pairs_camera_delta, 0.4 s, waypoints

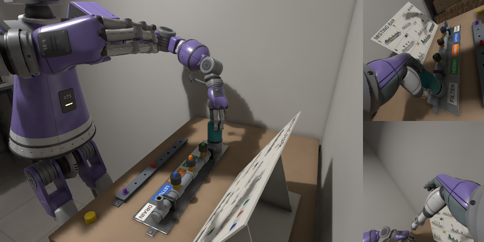R -100 -136 404, 52 -15 84, 83 -13 -54, 96, tips 15 -12 123, 21 106 124, 4 106 125, -13 107 122. L 129 12 882, 5 91 42, -17 -41 90, 49, tips 16 -14 124, 24 -79 125, 6 -78 125, -10 -43 56. Base. Camera 1356, -4 -91 -42

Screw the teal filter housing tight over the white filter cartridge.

R: position x=+0 y=-1 z=+0 | L: position x=-1 y=+2 z=+0 rotation rx=+2.0 ry=+40.5 rz=+19.1 grip=-15 thumb thumb_x=-1 thumb_y=-14 thumb_z=-2 index index_x=-1 index_y=+9 index_z=-1 middle middle_x=+0 middle_y=+7 middle_z=-1 ring ring_x=+0 ring_y=+0 ring_z=+0 | base forward=+0 left=+0 turn_left=+0.0
